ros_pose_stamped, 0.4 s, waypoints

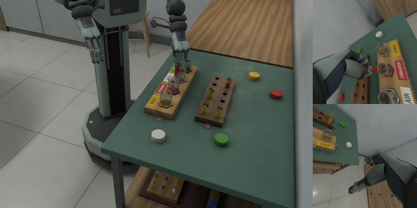R 492 -265 231, 0 0 -100, 100 0 0, 81, tips 13 -10 103, 18 89 104, 3 90 105, -11 90 102. L 557 21 154, -1 1 -100, -97 25 1, 10, tips 13 -26 105, 20 -47 105, 6 -51 105, -9 -35 51. Base. Camera 1320 -500 667, -69 39 -61, 48 88 3
right_pose: {position: {x: 0.4921, y: -0.2648, z: 0.2312}, orientation: {x: -0.707, y: -0.707, z: 0.000, w: 0.001}}
right_gripper: {position: 0.0806}
right_thumb: {thumb_x: 0.0125, thumb_y: -0.0103, thumb_z: 0.1033}
right_index: {index_x: 0.0178, index_y: 0.0890, index_z: 0.1043}
right_middle: {middle_x: 0.0033, middle_y: 0.0896, middle_z: 0.1053}
right_ring: {ring_x: -0.0105, ring_y: 0.0899, ring_z: 0.1022}
left_pose: {position: {x: 0.5574, y: 0.0214, z: 0.1536}, orientation: {x: 0.611, y: -0.791, z: -0.006, w: 0.001}}
left_gripper: {position: 0.0103}
left_thumb: {thumb_x: 0.0126, thumb_y: -0.0262, thumb_z: 0.1046}
left_index: {index_x: 0.0197, index_y: -0.0473, index_z: 0.1054}
left_middle: {middle_x: 0.0058, middle_y: -0.0508, middle_z: 0.1052}
left_ring: {ring_x: -0.0087, ring_y: -0.0347, ring_z: 0.0510}
base: {forward: 0.0000, left: 0.0000, turn_left: 0.000}

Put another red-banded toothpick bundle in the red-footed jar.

right_pose: {position: {x: 0.4922, y: -0.2653, z: 0.2310}, orientation: {x: -0.707, y: -0.707, z: 0.001, w: 0.002}}
left_pose: {position: {x: 0.5577, y: 0.0193, z: 0.1218}, orientation: {x: 0.611, y: -0.791, z: -0.041, w: -0.006}}
left_gripper: {position: 0.0000}
left_thumb: {thumb_x: 0.0129, thumb_y: -0.0311, thumb_z: 0.1037}
left_index: {index_x: 0.0197, index_y: -0.0455, index_z: 0.1050}
left_middle: {middle_x: 0.0056, middle_y: -0.0479, middle_z: 0.1040}
left_ring: {ring_x: -0.0087, ring_y: -0.0348, ring_z: 0.0509}
base: {forward: 0.0000, left: -0.0001, turn_left: 0.000}
